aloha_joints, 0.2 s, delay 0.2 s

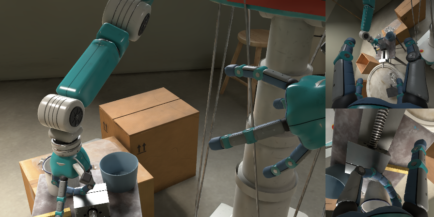R joints 28 13 -20 46 24 -69 76, 451 -284 618, -1 0 -100, 44 -90 -1, 0, tips 0 -4 110, 89 0 115, 0 5 110, -90 0 114. L joints 44 46 -51 91 116 -59 19, 437 100 943, -13 -84 -53, -99 16 0, 126, tips 0 73 123, 73 0 123, 0 -73 123, -73 0 123. Torso joints 504. Camera 847 253 1199, -70 -52 -49, -59 81 0
[0.765, 0.809, -0.887, 1.591, 2.025, -1.023, 0.325, 1.00, 0.000, 0.073, 0.123, 0.073, 0.000, 0.123, 0.000, -0.073, 0.123, -0.073, 0.000, 0.123, 0.486, 0.229, -0.348, 0.802, 0.414, -1.207, 1.332, 0.00, 0.000, -0.004, 0.110, 0.089, 0.000, 0.115, 0.000, 0.005, 0.110, -0.090, 0.000, 0.114, 0.504]

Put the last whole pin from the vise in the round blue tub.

[0.765, 0.810, -0.887, 1.591, 2.025, -1.023, 0.325, 1.00, 0.000, 0.073, 0.123, 0.073, 0.000, 0.123, 0.000, -0.073, 0.123, -0.073, 0.000, 0.123, 0.481, 0.233, -0.347, 0.826, 0.413, -1.224, 1.337, 0.00, 0.000, -0.002, 0.108, 0.086, 0.000, 0.116, 0.000, 0.000, 0.107, -0.084, 0.000, 0.118, 0.504]
